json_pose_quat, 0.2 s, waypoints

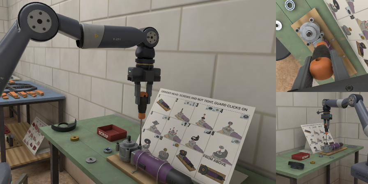R 611 83 249, 1 0 -100, 99 11 1, 31. Camera 348 -617 411, 32 93 -17, 95 -32 6
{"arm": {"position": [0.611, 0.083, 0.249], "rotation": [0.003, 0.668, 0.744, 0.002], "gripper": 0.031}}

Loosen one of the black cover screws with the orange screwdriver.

{"arm": {"position": [0.612, 0.082, 0.247], "rotation": [0.003, 0.464, 0.886, 0.002], "gripper": 0.000}}
